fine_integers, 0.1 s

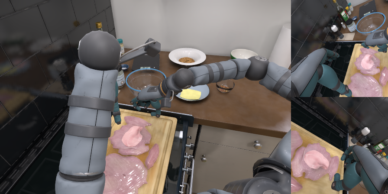R 493 170 97, 10 9 -99, 79 60 13, 26, tips 17 18 107, 16 75 108, 6 44 74, -10 40 66, -21 39 60. L 406 317 279, 0 0 -100, -100 0 0, 96, tips 15 12 123, 21 -106 124, 4 -106 125, -13 -107 122, -28 -104 102. Camera 47 389 594, 69 -34 -64, -48 -87 -5
49315,16992,9722,13692,27606,1913,2595,1661,1837,10683,1624,7495,10781,633,4368,7403,-975,4035,6592,-2104,3894,5951,40578,31678,27885,22207,-22188,-21,9600,1510,1199,12309,2109,-10564,12424,398,-10618,12530,-1253,-10691,12154,-2807,-10439,10221

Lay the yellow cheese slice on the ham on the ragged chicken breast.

49419,13931,10659,15842,26529,1699,2635,1634,1863,10696,1648,7511,10778,631,4322,7365,-978,4038,6610,-2071,3897,5950,40583,31757,27866,22221,-22199,-24,9600,1510,1199,12309,2109,-10564,12424,398,-10618,12530,-1253,-10691,12154,-2807,-10439,10221
